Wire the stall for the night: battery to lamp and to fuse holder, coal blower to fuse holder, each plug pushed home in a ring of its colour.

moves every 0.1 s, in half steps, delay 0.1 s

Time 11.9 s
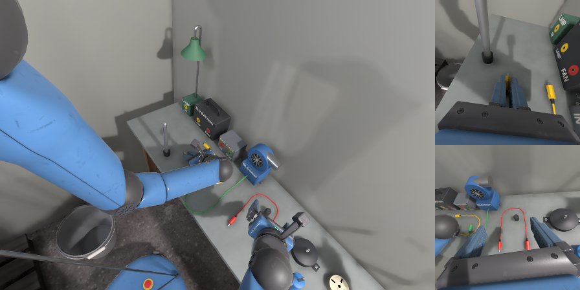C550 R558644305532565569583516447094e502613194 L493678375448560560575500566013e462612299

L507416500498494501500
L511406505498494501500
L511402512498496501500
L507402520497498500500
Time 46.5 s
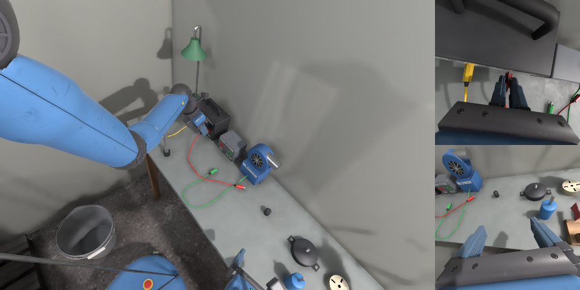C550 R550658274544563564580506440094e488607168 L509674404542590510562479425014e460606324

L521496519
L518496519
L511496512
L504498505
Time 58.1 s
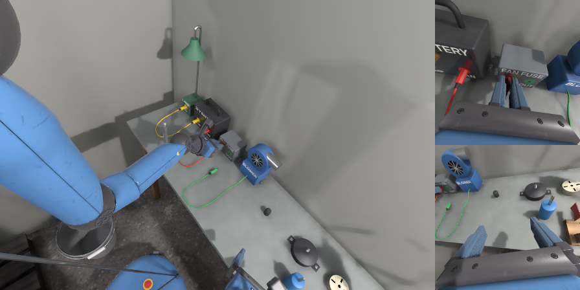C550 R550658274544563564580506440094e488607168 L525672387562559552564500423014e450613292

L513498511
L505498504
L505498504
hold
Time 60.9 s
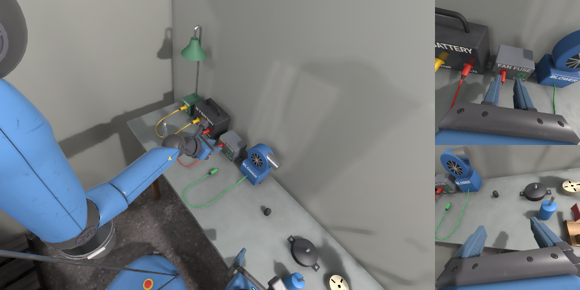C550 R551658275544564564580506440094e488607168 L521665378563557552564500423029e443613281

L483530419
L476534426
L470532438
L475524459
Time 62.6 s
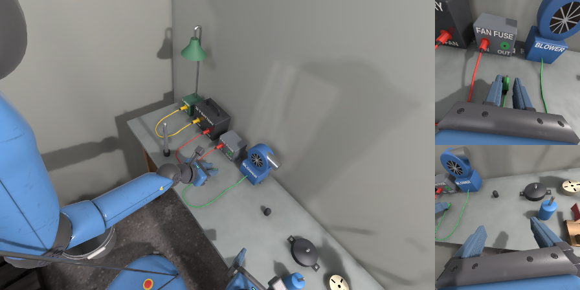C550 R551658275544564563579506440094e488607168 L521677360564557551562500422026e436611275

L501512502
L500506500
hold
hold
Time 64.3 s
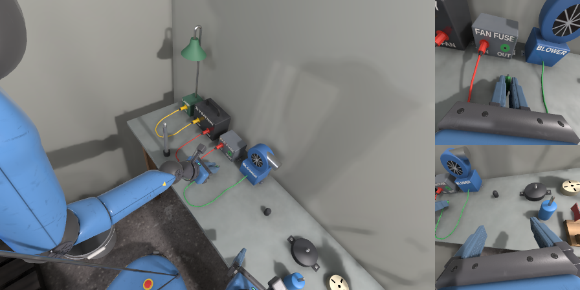C550 R551658275544564564580506440094e488607168 L522676363565557550562497422013e437611276

L526480546487496489500
L525492541490498493500
L521498532495498496500
L516498518
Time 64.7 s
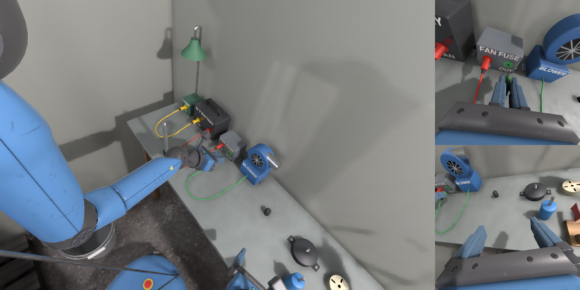C550 R551658275544564564580506440094e488607168 L528673372568557546563487423013e443613282

L509496509499500498500
hold
L500500500
hold
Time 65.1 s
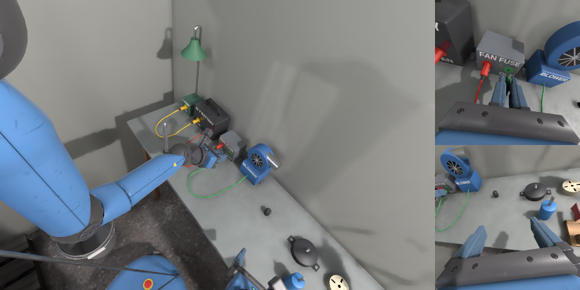C550 R551658275544564564580506440094e488607168 L529672374568557546563486424013e445613285

hold
L505500504
L510498507501500502500
L510498507
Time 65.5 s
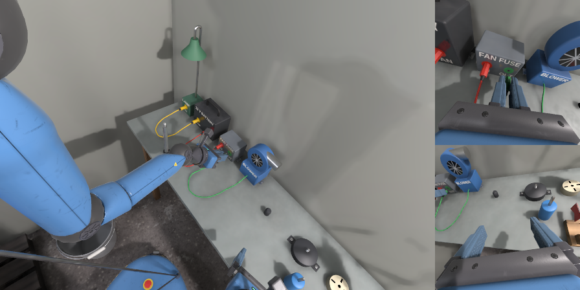C550 R551658275544564564580506440094e488607168 L530673374568557546563486424013e446613286

L507498507
L507500507
L507500507
L509500506
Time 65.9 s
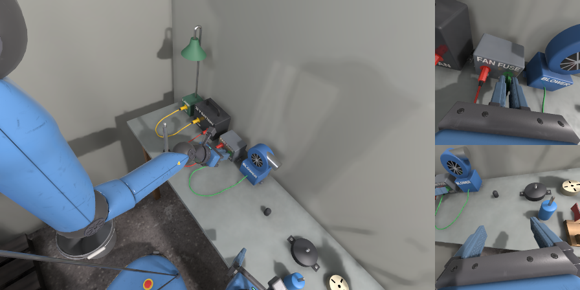C550 R551658275544564564580506440094e488607168 L532672376568557546563487424013e447613288

L511500509
L514500512
L518500514
L520500518
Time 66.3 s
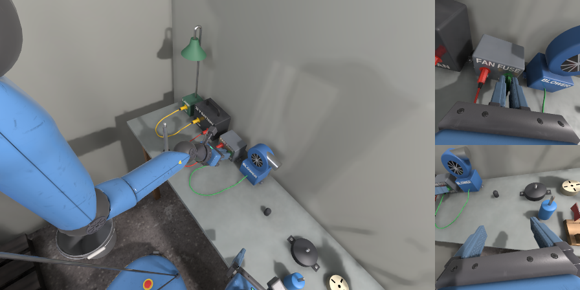C550 R550658274544564564580506440094e488607168 L533672376568557546563486424013e448613289

L522500521
L525498521
L521498519
L521496519
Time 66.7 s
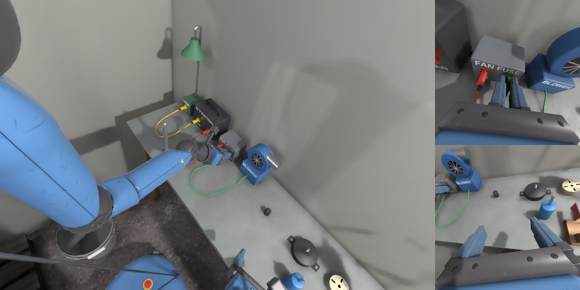C550 R550658274544564564580506440094e488607168 L534673377567559545563487424013e449613290

L520496518
L514496512
L506498505
L505498504
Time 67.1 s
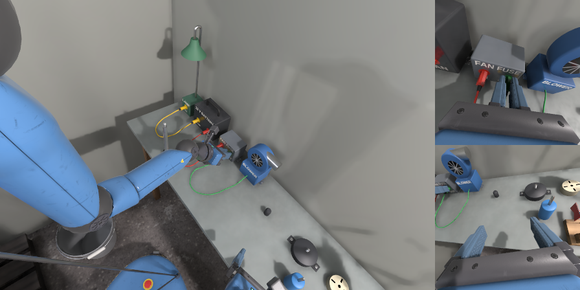C550 R550658275544564564580506440094e488607168 L534673377567558545563487424013e449613290

hold
hold
L504498502
L500498500
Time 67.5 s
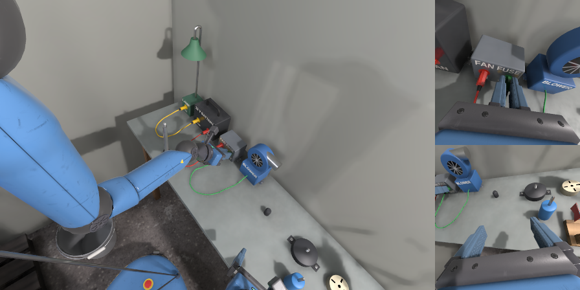C550 R551658275544564564579506440094e488607168 L534673377568558546563487424013e449613290

L499498498
hold
hold
L499498498500500500515
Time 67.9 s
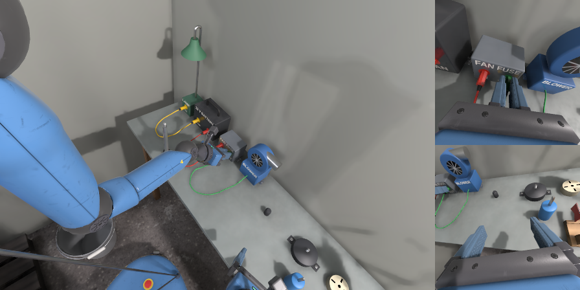C550 R551658275544564563579506440094e488607168 L534673377568557546563487424013e448613289

hold
hold
hold
L499498498
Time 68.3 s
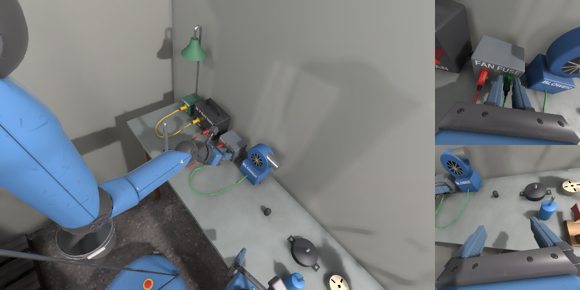C550 R551658275544564563580506440094e488607168 L533672377568557546563487424028e448613289

hold
hold
L500498500
L496494498
L488482494
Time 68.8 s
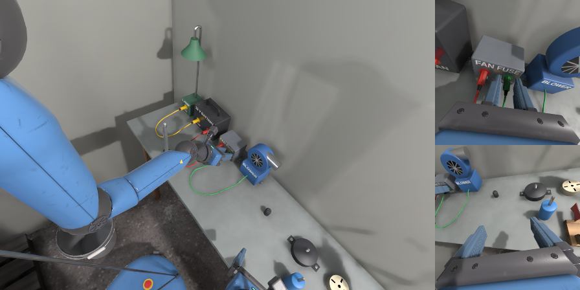C550 R551658275544564564580506440094e488607168 L533672377568557546563487424028e448613289

L482468486500502500511
L480452472503504500500
L480442458504506502532
L483436443508512504500
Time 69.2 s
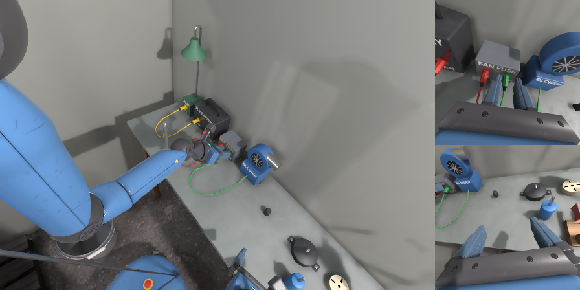C550 R551658275544564564580506440094e488607168 L530666374568557545562487423029e444613284

L487432431510516507500
L486434426509516509500
L485440432509514509500
L488456449506512505500
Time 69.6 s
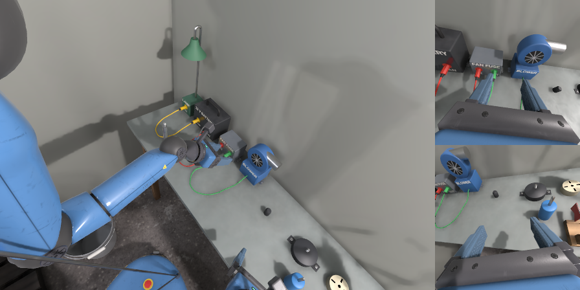C550 R551658275544564564580506440094e488607168 L526651359570558542555495416060e435610273

L492472469504508502500
L498488487
L500496497
hold
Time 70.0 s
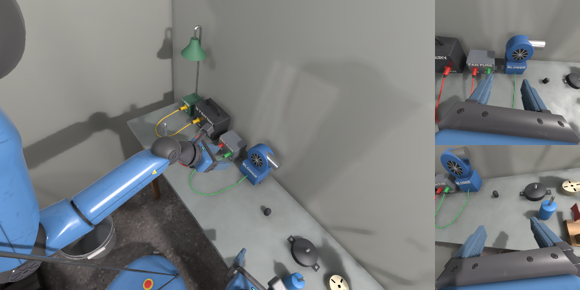C550 R551658275544564564580506440094e488607168 L524644352570558540550500413060e429608269

hold
hold
hold
hold
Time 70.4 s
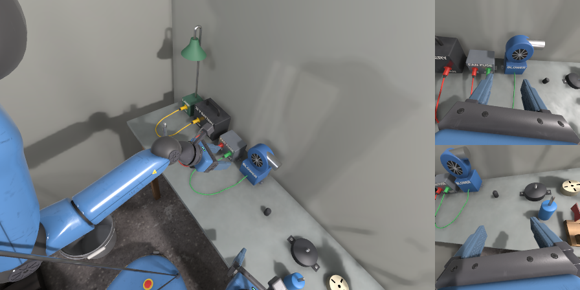C550 R551658275544564564580506440094e488607168 L524644352570558540550500413060e429608269

hold
hold
hold
hold
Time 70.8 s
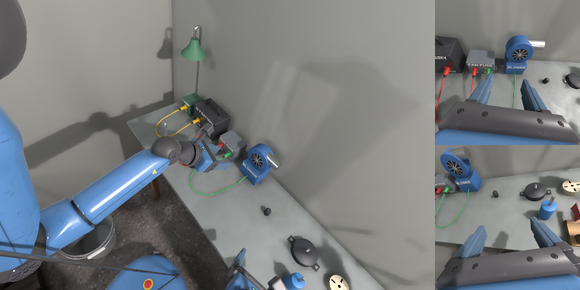C550 R551658275544564564580506440094e488607168 L524644352570558540550500413060e429608269

hold
hold
hold
hold
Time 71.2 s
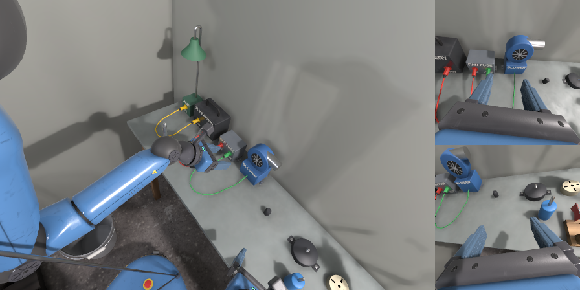C550 R551658275544564564580506440094e488607168 L524644352571558540550500413060e429608269

done
